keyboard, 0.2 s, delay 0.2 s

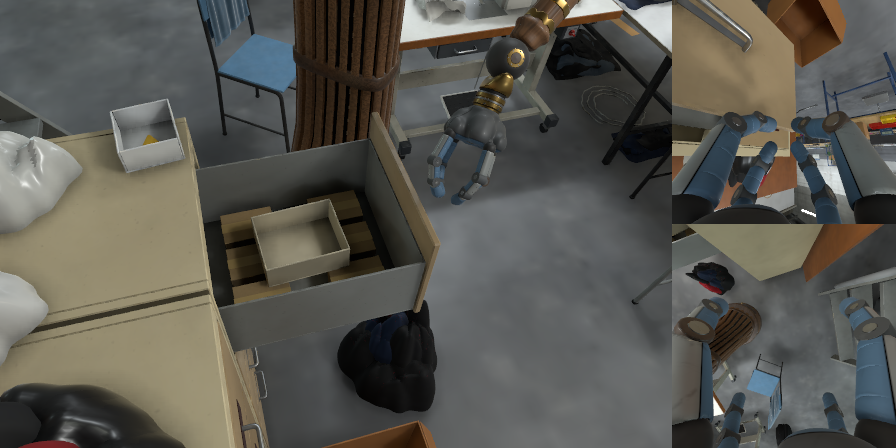R -668 428 1234, 0 100 -8, -69 6 72, 195, tips 0 -110 179, 109 0 179, 0 109 179, -109 0 179. L 246 796 687, -36 69 -63, 85 52 9, 36, tips 0 28 179, 28 0 179, 0 -28 179, -27 0 178. Camera 2091, 1 80 60, 100 -2 0

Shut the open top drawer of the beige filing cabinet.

L> d5 f26
